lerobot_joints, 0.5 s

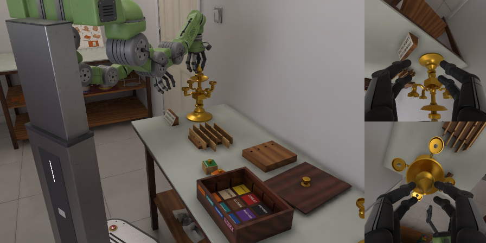R joints -12 59 21 37 71 -160 -97, 674 -65 1054, 0 1 -100, -100 0 0, 37, tips 18 -27 147, 18 26 147, -18 26 147, -18 -26 147. L joints 3 17 44 51 84 -133 -116, 613 88 937, 8 -55 -83, 99 13 1, 58, tips 18 37 147, 18 -37 147, -18 -37 147, -18 37 147. Torso joints 695. Base. Camera -650 -1003 1495, 71 56 -42, 61 -79 -2
{"right_j1.pos": -12.4, "right_j2.pos": 59.1, "right_j3.pos": 21.0, "right_j4.pos": 37.0, "right_j5.pos": 70.5, "right_j6.pos": -159.5, "right_j7.pos": -97.4, "right_grip.pos": 29, "right_thumb_x.pos": 18.1, "right_thumb_y.pos": -26.5, "right_thumb_z.pos": 146.9, "right_index_x.pos": 18.4, "right_index_y.pos": 26.3, "right_index_z.pos": 146.7, "right_middle_x.pos": -18.4, "right_middle_y.pos": 25.6, "right_middle_z.pos": 146.7, "right_ring_x.pos": -18.4, "right_ring_y.pos": -25.6, "right_ring_z.pos": 146.7, "left_j1.pos": 3.3, "left_j2.pos": 17.0, "left_j3.pos": 43.7, "left_j4.pos": 50.8, "left_j5.pos": 84.0, "left_j6.pos": -132.6, "left_j7.pos": -115.8, "left_grip.pos": 46, "left_thumb_x.pos": 18.2, "left_thumb_y.pos": 37.3, "left_thumb_z.pos": 146.7, "left_index_x.pos": 18.4, "left_index_y.pos": -36.8, "left_index_z.pos": 146.9, "left_middle_x.pos": -18.4, "left_middle_y.pos": -36.7, "left_middle_z.pos": 146.6, "left_ring_x.pos": -18.4, "left_ring_y.pos": 36.5, "left_ring_z.pos": 146.9, "t1.pos": 694.5, "forward.pos": 0.0, "left.pos": 0.0, "turn_left.pos": 0.0}

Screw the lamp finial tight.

{"right_j1.pos": -12.1, "right_j2.pos": 51.9, "right_j3.pos": 31.7, "right_j4.pos": 35.0, "right_j5.pos": 76.3, "right_j6.pos": -165.7, "right_j7.pos": -146.1, "right_grip.pos": 29, "right_thumb_x.pos": 18.1, "right_thumb_y.pos": -26.6, "right_thumb_z.pos": 146.4, "right_index_x.pos": 18.4, "right_index_y.pos": 26.5, "right_index_z.pos": 146.8, "right_middle_x.pos": -18.4, "right_middle_y.pos": 25.9, "right_middle_z.pos": 146.8, "right_ring_x.pos": -18.4, "right_ring_y.pos": -25.8, "right_ring_z.pos": 146.8, "left_j1.pos": 3.3, "left_j2.pos": 17.0, "left_j3.pos": 43.8, "left_j4.pos": 50.8, "left_j5.pos": 84.0, "left_j6.pos": -132.6, "left_j7.pos": -115.7, "left_grip.pos": 46, "left_thumb_x.pos": 18.2, "left_thumb_y.pos": 37.3, "left_thumb_z.pos": 146.7, "left_index_x.pos": 18.4, "left_index_y.pos": -36.6, "left_index_z.pos": 146.9, "left_middle_x.pos": -18.4, "left_middle_y.pos": -36.5, "left_middle_z.pos": 146.8, "left_ring_x.pos": -18.4, "left_ring_y.pos": 36.9, "left_ring_z.pos": 147.0, "t1.pos": 694.3, "forward.pos": -0.1, "left.pos": -0.1, "turn_left.pos": 0.0}
